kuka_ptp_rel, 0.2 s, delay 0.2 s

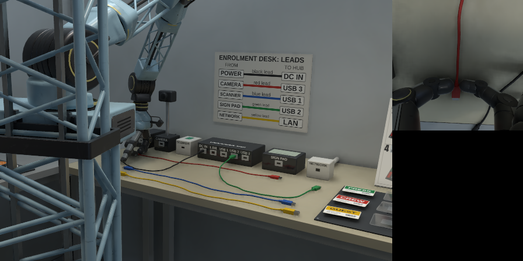R joints 23 59 38 102 -49 39 -123, 716 78 4, -2 6 -100, -97 26 4, 8, tips 0 -18 158, 30 126 156, 0 13 161, -30 126 155. Torso joints 547. Camera -802 -481 419, 96 21 -19, 21 -98 2

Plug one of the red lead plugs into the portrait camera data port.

PTP_REL {A1 0.95, A2 -1.82, A3 1.48, A4 0.42, A5 1.42, A6 1.63, A7 -0.90}
GRIP(0.0)
